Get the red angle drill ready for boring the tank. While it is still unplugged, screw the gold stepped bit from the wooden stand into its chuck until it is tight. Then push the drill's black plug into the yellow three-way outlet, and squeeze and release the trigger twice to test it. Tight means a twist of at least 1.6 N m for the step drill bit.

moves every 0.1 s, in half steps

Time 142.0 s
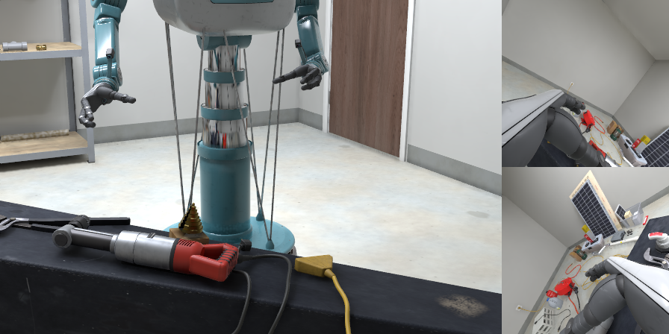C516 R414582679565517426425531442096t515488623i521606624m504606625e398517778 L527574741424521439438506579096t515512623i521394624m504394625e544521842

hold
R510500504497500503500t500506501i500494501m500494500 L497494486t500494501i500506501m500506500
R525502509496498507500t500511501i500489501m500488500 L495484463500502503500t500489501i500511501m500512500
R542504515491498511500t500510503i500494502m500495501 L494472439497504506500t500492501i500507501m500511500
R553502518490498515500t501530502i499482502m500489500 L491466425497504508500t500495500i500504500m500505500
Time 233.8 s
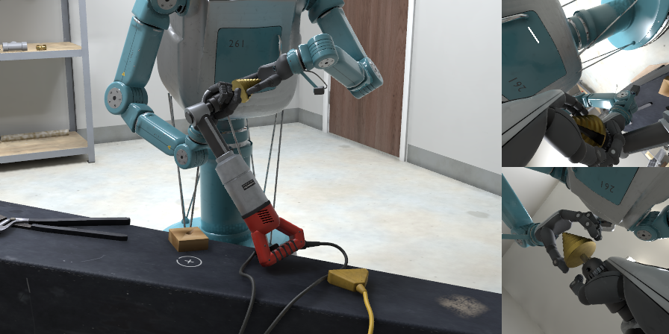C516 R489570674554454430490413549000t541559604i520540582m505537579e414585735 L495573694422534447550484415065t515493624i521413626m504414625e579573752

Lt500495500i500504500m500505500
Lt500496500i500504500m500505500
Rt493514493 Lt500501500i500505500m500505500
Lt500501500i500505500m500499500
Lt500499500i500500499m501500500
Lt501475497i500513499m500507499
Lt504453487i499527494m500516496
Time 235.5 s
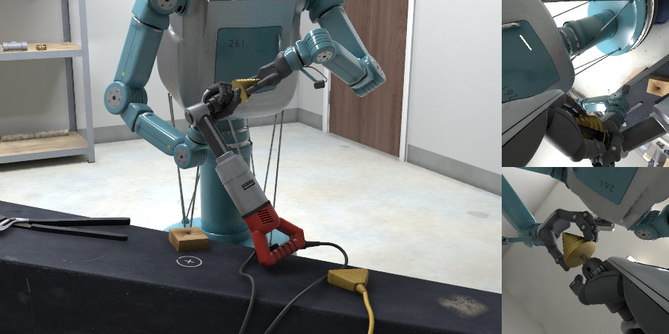C516 R488570674555455430490413548000t541559604i520540582m505537579e413585735 L495573693423534447545470416052t519487625i517420625m502420625e581571750

L500498500490506493500
L499498501490504493500
L499498501490504493500t499442473i505541486
L500498500487506493500
L500498500487506493500t496442473
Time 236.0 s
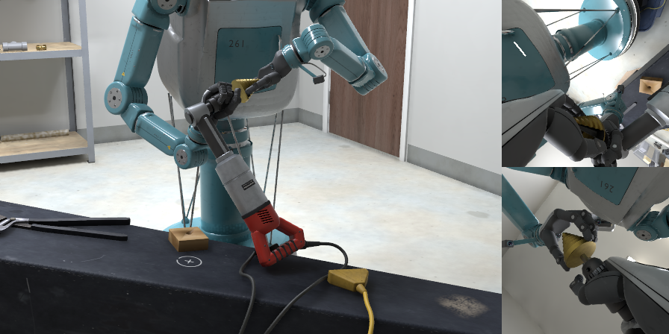C516 R488570674554454430490413549000t541559604i520540582m505537579e414585735 L495573693422534447538458418051t522486624i513420624m501421625e581570749

L499498501489506491500
L499498501489506491500
L499496501486506491500t493442473i507541486m504522493
L500496503486506491500
Rt494515493i500507470 L500496503486506491500t491442473
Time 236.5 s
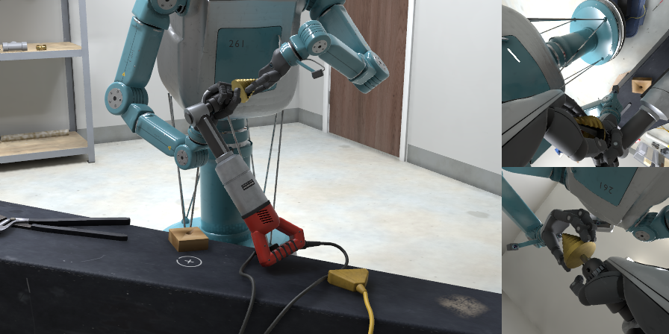C516 R488570674554453430489414550000t540558604i521538581m505537579e414586735 L495573693422534447532449420050t523486624i516421625m502421625e582568747

L499496501486506491500
L499496501485506490500t490442472i503539486
L499496501485508490500
Rt494516491 L497494503483508491500i495532490m504524493
Rm503504472 L490488510483508494500t505447474i488514495m501526493
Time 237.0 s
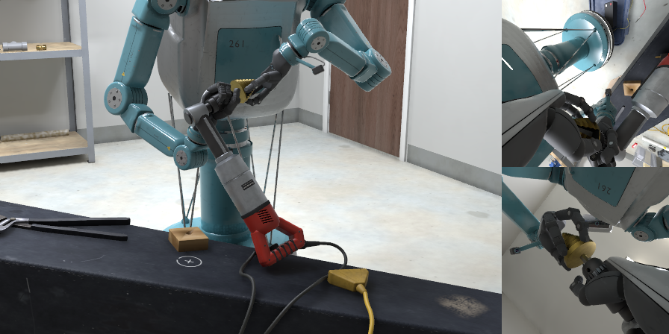C516 R488570674555453431489414550000t540558606i520539581m505537579e413585735 L497574692423536447525440424037t516481624i531441621m504416626e583566746

L487486513483508494500t506450475i490515494
L483486511487508496500t508450471i493528486m501535490
Ri499507470
Rm502505472
hold
hold
